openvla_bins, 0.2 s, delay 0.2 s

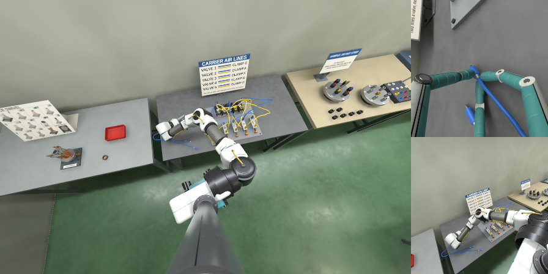R -166 -162 1263, 52 -33 79, -41 71 57, 7, tips 0 -15 201, 6 5 200, -6 4 200. Base. Head -28 69. Camera 1139, 0 -36 -93

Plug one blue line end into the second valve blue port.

128 126 125 128 128 128 0 128 132 127 127 126 127 130 126 128 128 128 128 128 128
